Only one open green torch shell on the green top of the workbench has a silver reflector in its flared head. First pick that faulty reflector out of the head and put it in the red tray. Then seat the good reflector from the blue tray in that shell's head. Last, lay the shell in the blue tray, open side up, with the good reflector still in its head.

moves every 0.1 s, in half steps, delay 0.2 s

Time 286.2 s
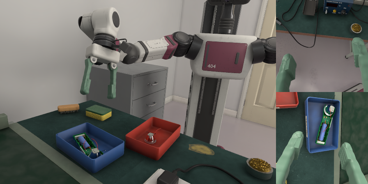C517 R478541376497590456423470444069e491522451 L640526362458569441410475535100e696531419

hold
hold
hold
hold
hold
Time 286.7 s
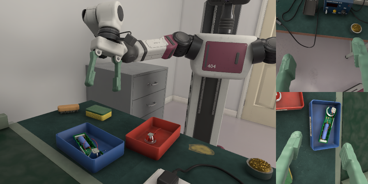C517 R479539378497590456423470444070e490521452 L640526362458569441410475535100e696531419

hold
hold
hold
hold
hold
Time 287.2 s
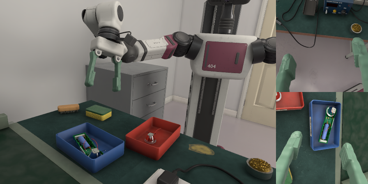C517 R479539378497590456423470443070e490521452 L640526362458569441410475535100e696531419

hold
hold
hold
hold
hold
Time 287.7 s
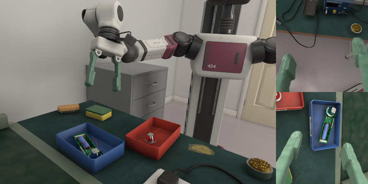C517 R479539378497590456423470443070e490521452 L640526362458569441410475535100e696531419

done
